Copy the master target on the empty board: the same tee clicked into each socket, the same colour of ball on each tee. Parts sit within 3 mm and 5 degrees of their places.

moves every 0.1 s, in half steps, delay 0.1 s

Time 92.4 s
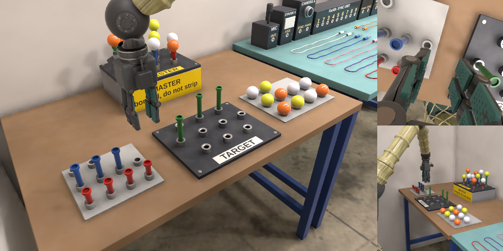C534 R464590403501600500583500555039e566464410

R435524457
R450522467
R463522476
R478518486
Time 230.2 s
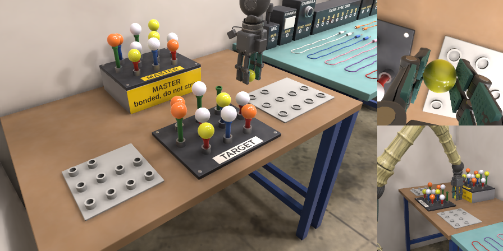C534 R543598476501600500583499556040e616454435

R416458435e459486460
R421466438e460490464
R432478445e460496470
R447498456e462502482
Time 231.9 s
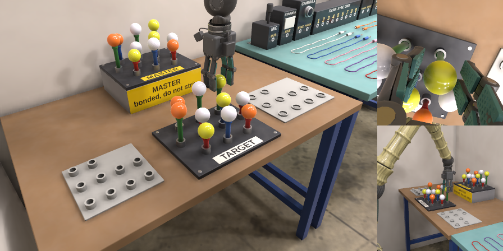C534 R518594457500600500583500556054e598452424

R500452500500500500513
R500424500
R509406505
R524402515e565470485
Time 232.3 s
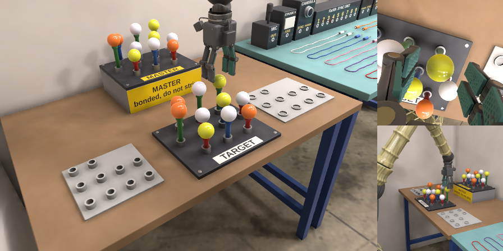C534 R518584457500600500583500556067e603448421

R542420532e572478498
R564446547e574486510
R577472556e572494518
R581492559e567500523
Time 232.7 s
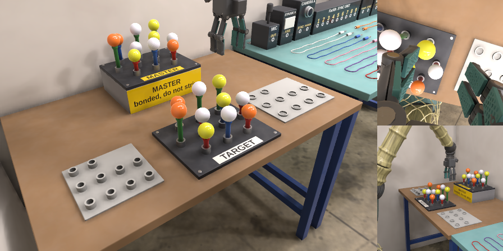C534 R526567464500600500583500556067e618443420

R579504560e559504524
R572508554e553504520
R561508544e544504517
R548504535
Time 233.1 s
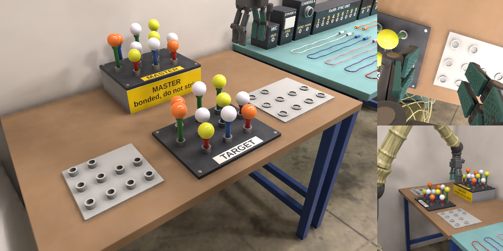C534 R543566476500600499583501556067e632444425

R537504526
R524502517
R511500509
hold
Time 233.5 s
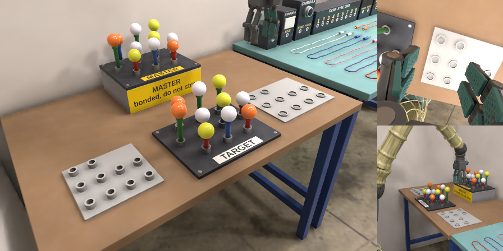C534 R552567482500600499583501556067e638445427

hold
R498500498
hold
hold
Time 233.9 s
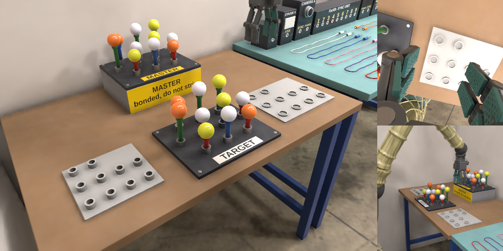C534 R552567482500600500583500556067e638445427

hold
hold
hold
hold
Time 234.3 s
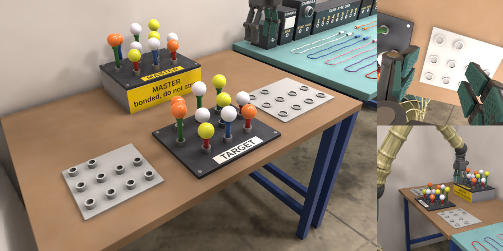C534 R552567482500600500583500556067e638445427

hold
hold
hold
hold
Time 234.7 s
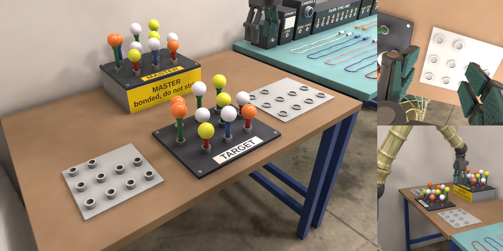C534 R552567482500600500583500556067e638445427

done
